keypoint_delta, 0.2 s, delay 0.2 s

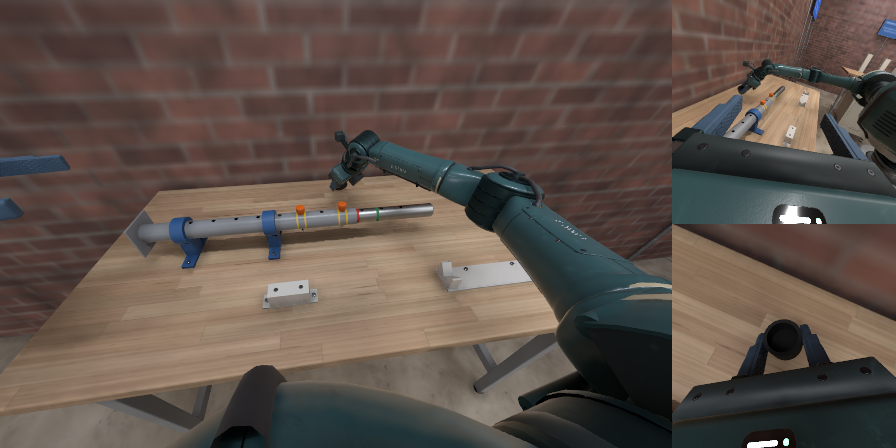R 11 370 641, -27 78 56, 73 -21 65, 45. L -368 138 237, 91 7 41, 41 -1 -91, 110. Base. Camera 432, 0 65 76, 100 0 0

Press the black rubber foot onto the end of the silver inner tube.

R555480478557528481526518479 L500500500 B500500500
